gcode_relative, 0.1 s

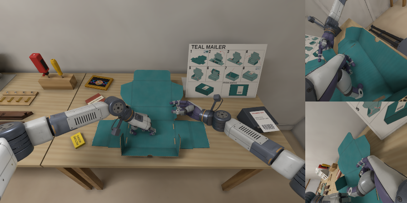R 594 -98 92, 0 100 -3, 93 -1 -37, 49, tips 16 3 124, 15 90 125, 6 44 74, -10 40 66, -22 39 60. L 492 48 9, 1 0 -100, 2 100 0, 40, tips 15 -9 115, 15 -84 116, 6 -43 74, -10 -40 66, -21 -39 59. Base. Head 0 48. Camera 125 1 652, 67 0 -74, 0 -100 0

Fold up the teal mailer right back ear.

T1 G91 G1 X-5.7 Y-0.1 Z1.9 A0.0 B0.0 C0.0 S48.6
T2 G91 G1 X0.0 Y0.0 Z0.0 A0.0 B0.0 C0.0 S25.2
